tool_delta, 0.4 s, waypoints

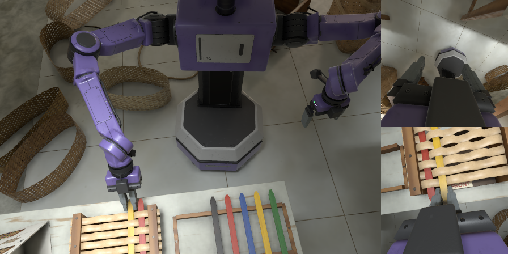R -232 982 270, 6 82 -57, -99 0 -11, 17. L 372 936 530, 0 100 0, -97 0 -24, 94. Base. Camera 1835, -4 88 48, 100 5 0

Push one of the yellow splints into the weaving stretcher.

R501500501500500500515 L500500500 B500500500
